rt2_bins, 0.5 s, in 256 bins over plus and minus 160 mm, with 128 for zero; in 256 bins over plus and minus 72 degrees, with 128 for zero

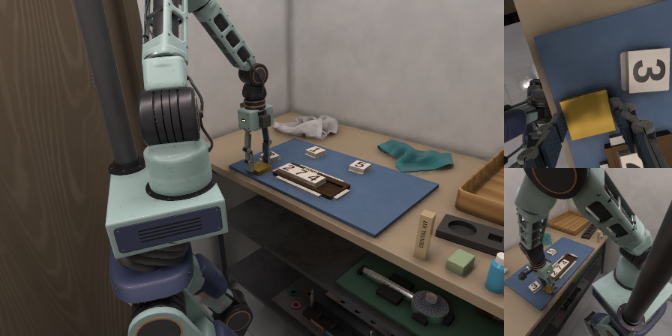R 296 307 46, 0 0 -100, 91 40 -1, 59. Base. Camera -4 -683 531, 24 87 -44, 95 -30 -6

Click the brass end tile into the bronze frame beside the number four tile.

0 156 87 167 128 128 128 171 128 128 128
